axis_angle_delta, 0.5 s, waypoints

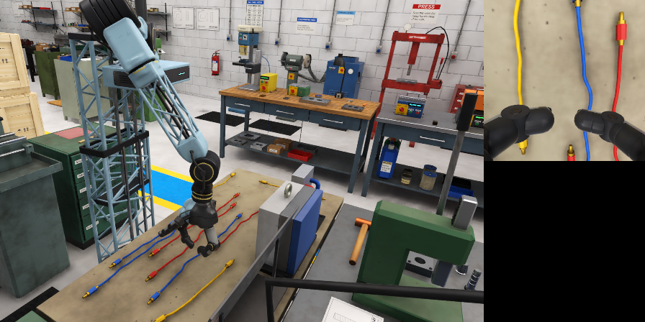R 548 -443 90, -7 -10 -99, -96 29 4, 20, tips 0 -23 158, 30 122 159, 0 20 161, -30 125 157. Base. Camera 925 -1160 746, -29 87 -40, 94 34 5

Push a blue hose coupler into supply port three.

position: 1.1 12.4 -2.0; rotation: -0.08 0.10 0.99 6.0; gripper: 2.0; thumb: 0.0 0.0 0.0; index: 0.0 0.2 -0.2; middle: 0.0 0.0 0.0; ring: 0.0 0.0 0.0
base: 0.0 0.0 0.0
